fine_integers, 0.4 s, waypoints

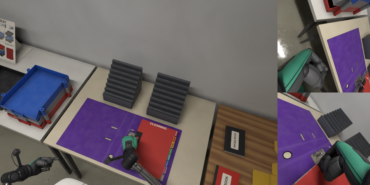R 523 64 66, 21 0 -98, 85 50 19, 0, tips 21 44 81, 17 49 125, 6 44 74, -10 40 66, -22 39 60. L 328 379 52, 61 -75 -26, -37 -56 74, 0, tips 21 -44 80, 18 -46 124, 6 -44 74, -10 -40 66, -22 -38 60. Base. Camera 85 -143 1137, 59 21 -78, 37 -93 2
52304,6422,6642,14756,25582,1631,0,2132,4448,8059,1730,4855,12480,599,4351,7447,-960,4042,6630,-2230,3912,5958,32809,37915,5231,19435,-93,9564,0,2105,-4390,8037,1759,-4554,12368,592,-4354,7434,-983,-4006,6637,-2226,-3840,6015,0,0,0

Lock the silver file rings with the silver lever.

51361,6501,4326,14858,25528,1603,0,2168,4518,8080,1748,4745,12460,618,4306,7442,-958,4043,6620,-2227,3919,5959,33980,43450,-1634,19828,1898,12617,0,2096,-4445,8050,1695,-4723,12444,594,-4354,7425,-972,-3990,6652,-2184,-3828,6081,40,26,1
